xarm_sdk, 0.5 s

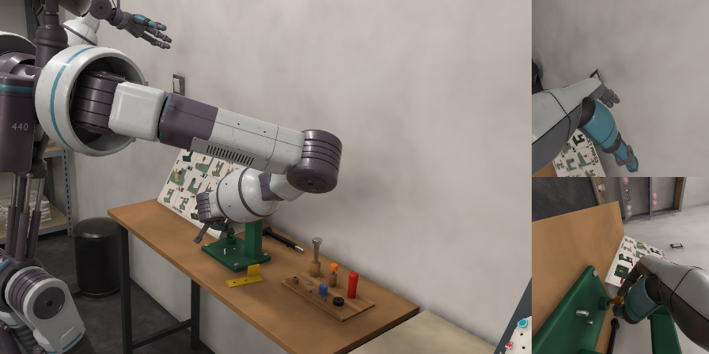R 554 -140 76, 72 -15 -67, 27 96 8, 6, tips 22 40 153, 24 77 155, 9 56 79. L 756 337 645, 48 -84 -27, -71 -55 44, 119, tips 21 14 152, 30 -130 154, 6 -130 154. Base. Camera -735 -1159 837, 78 53 -33, 57 -82 5
right.set_servo_cartesian([553.7, -140.2, 76.1, 173.3, 47.3, 159.2])
right.set_gripper_position(42)
right.move_thumb(21.7, 40.2, 152.7)
right.move_index(24.1, 77.5, 154.6)
right.move_middle(8.5, 55.6, 78.8)
left.set_servo_cartesian([755.9, 336.6, 644.8, 121.6, -58.9, 1.8])
left.set_gripper_position(850)
left.move_thumb(21.4, 13.5, 151.9)
left.move_index(29.9, -129.6, 153.6)
left.move_middle(5.8, -130.1, 154.5)
base.move(0.0, 0.0, 0.0)

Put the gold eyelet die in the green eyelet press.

right.set_servo_cartesian([564.5, -143.4, 69.7, 171.8, 47.0, 158.6])
right.set_gripper_position(0)
right.move_thumb(24.7, 61.3, 145.6)
right.move_index(27.4, 55.0, 146.4)
right.move_middle(8.5, 54.8, 79.4)
left.set_servo_cartesian([756.1, 336.6, 644.8, 121.6, -58.9, 1.8])
left.move_thumb(21.3, 13.5, 151.9)
left.move_middle(5.8, -130.0, 154.5)
base.move(0.1, -0.1, 0.0)
